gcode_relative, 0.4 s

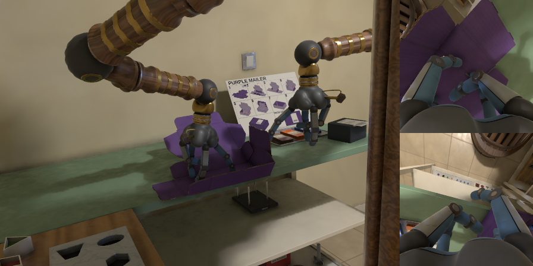R 483 -198 962, -1 -2 -100, 47 88 -2, 82, tips 0 34 122, 27 0 179, -3 136 163, -27 0 179. L 613 178 878, 2 21 -98, 6 98 21, 85, tips 0 -35 122, 28 0 179, 1 -139 161, -28 0 179. Base. Camera -370 563 1299, 89 -38 -25, -41 -91 -9

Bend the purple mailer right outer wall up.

T1 G91 G1 X-63.9 Y-16.4 Z9.1 A-3.9 B2.5 C-12.4 S86.3
T1 M100 (middle) 6.3 6.0 -2.9
T2 G91 G1 X0.3 Y-0.2 Z5.7 A0.0 B0.0 C0.0 S69.8
T2 M100 (middle) -1.3 -2.8 -1.7
